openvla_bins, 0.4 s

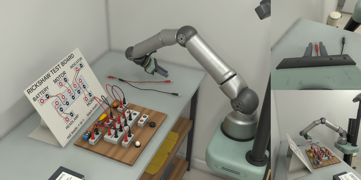R 166 -90 1887, 82 46 34, 3 56 -83, 24. Camera 1048, -2 -83 -56

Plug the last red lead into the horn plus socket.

136 147 142 128 113 122 56
